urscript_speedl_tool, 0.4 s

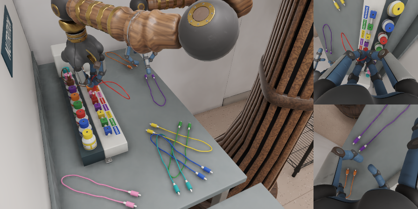R -74 619 1099, 2 99 -12, -96 -1 -29, 26, tips 0 -23 163, 146 0 158, 0 23 163, -146 0 158. L -230 476 723, 3 98 18, -14 19 -97, 0, tips 0 13 179, 11 -1 180, 1 -7 179, -7 0 182. Base. Camera 1562, 0 63 78, 100 -1 0

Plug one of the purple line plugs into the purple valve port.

speedl(in_tool([0.004, -0.036, 0.036, 0.01, -0.22, -0.13]), a=5) # right
rq_move(221) # right
set_thumb([0.000, 0.000, 0.000]) # right
set_index([0.000, 0.000, 0.000]) # right
set_middle([0.000, 0.000, 0.000]) # right
set_ring([0.000, 0.000, 0.000]) # right
speedl(in_tool([-0.099, 0.113, 0.048, -0.23, -0.03, 0.44]), a=5) # left
rq_move(255) # left
set_thumb([0.000, 0.000, 0.000]) # left
set_index([0.000, 0.000, 0.000]) # left
set_middle([0.000, 0.000, 0.000]) # left
set_ring([0.000, 0.000, 0.000]) # left
set_base([0.000, 0.000, 0.000])
